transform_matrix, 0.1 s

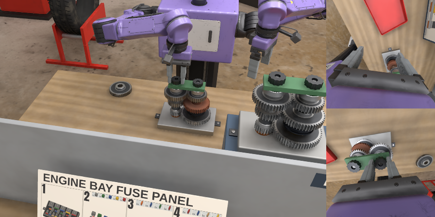R 477 -33 992, 1 0 -100, 2 -100 0, 35. L 440 240 1046, 0 0 -100, 90 -45 0, 94. Base. Camera 1388 95 1662, -74 -14 -66, -18 98 -1
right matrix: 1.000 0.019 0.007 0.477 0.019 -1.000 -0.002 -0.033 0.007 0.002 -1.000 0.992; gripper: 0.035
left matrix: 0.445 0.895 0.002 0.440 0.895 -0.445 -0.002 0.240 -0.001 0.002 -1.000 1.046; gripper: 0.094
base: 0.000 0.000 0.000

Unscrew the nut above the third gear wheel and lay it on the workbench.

right matrix: 0.776 0.631 -0.001 0.475 0.631 -0.776 0.000 -0.030 -0.001 -0.001 -1.000 0.992; gripper: 0.000
left matrix: 0.445 0.895 0.002 0.439 0.895 -0.445 -0.003 0.241 -0.002 0.003 -1.000 1.046
base: 0.000 0.000 -0.001
